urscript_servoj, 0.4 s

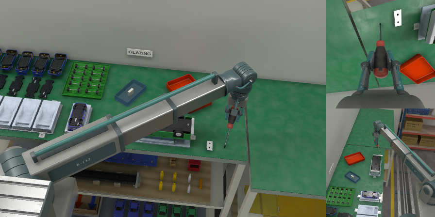R joints 55 95 178 178 0 -95 -46, 517 -665 134, 0 0 -100, 16 99 0, 29. Torso joints 599. Base. Camera -562 -425 1337, 67 2 -74, 9 -99 5
servoj([0.9573, 1.6586, 0.178, 0.178, -0.0027, -1.6602, -0.7963])
rq_move(178)
set_torso([0.599])
set_base([0.000, 0.000, 0.0000])

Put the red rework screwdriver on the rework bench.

servoj([0.9089, 1.5922, 0.197, 0.197, 0.0013, -1.5917, -0.7486])
rq_move(193)
set_base([0.000, 0.000, -0.0001])
